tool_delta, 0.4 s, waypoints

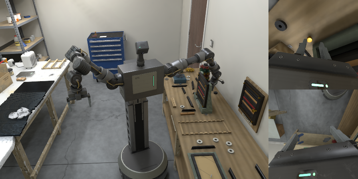R -378 722 1074, 0 100 0, 94 0 33, 110. L 759 1121 1874, -11 99 5, -69 -4 -73, 43. Base. Camera 2001, -2 49 87, 100 5 0

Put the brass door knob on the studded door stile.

R500500500 L472488550504481503500 B500500500
